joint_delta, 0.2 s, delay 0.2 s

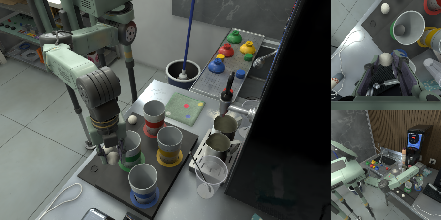R joints 82 107 -81 67 -80 105 -162, 639 -449 995, -1 -4 -100, 51 86 -4, 34. Torso joints 613. Base. Camera 980 -653 1578, -42 54 -73, 79 61 0

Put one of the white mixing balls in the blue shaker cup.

R373493473352491502514467 B500500500
